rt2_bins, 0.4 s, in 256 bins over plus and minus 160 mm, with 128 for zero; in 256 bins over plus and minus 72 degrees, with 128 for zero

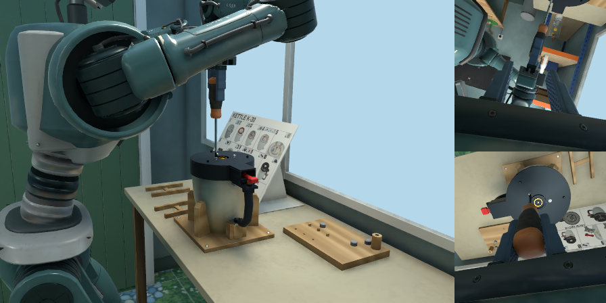R 341 18 1144, 0 0 -100, -3 100 0, 29. L 350 201 1230, -18 -87 -46, 98 -16 -9, 46. Base. Camera -63 -829 1207, 45 87 -21, 89 -46 1

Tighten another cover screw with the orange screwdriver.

0 128 128 128 128 128 58 254 128 128 128 128 128 128 147 128 128 128
